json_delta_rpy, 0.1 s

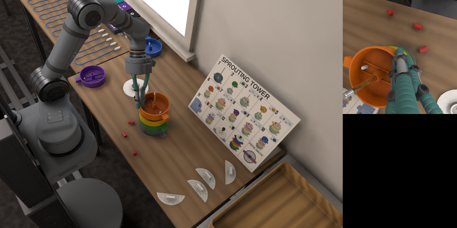R 388 11 144, -29 -45 -84, -86 51 2, 8. Base. Camera -21 -618 1092, 41 44 -80, 79 -61 8

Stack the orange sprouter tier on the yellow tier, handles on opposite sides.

{"arm": {"position": {"x": 0.0, "y": 0.0, "z": -1.6}, "grip": 0.00}}
